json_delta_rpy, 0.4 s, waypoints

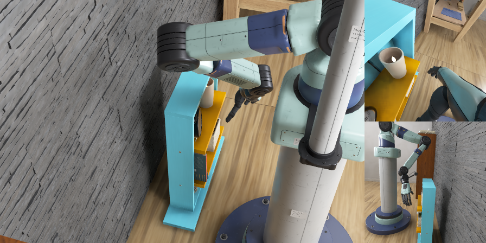R 283 265 387, -23 35 -91, 96 -5 -26, 96, tips 15 -24 116, 21 118 117, 4 119 118, -13 119 114, -28 115 94. Camera -894 64 1608, 65 21 -73, 29 -96 -2

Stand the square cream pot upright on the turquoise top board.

{"arm": {"position": {"x": 25.1, "y": 4.2, "z": -114.2}, "rotation": {"roll": 10.7, "pitch": -2.4, "yaw": 1.1}, "thumb": {"thumb_x": 0.0, "thumb_y": -0.6, "thumb_z": 0.1}, "index": {"index_x": 0.0, "index_y": 0.2, "index_z": 0.6}, "middle": {"middle_x": 0.5, "middle_y": 0.0, "middle_z": -0.1}, "ring": {"ring_x": 0.0, "ring_y": 0.0, "ring_z": -0.2}, "little": {"little_x": 0.3, "little_y": -0.1, "little_z": -0.3}}}
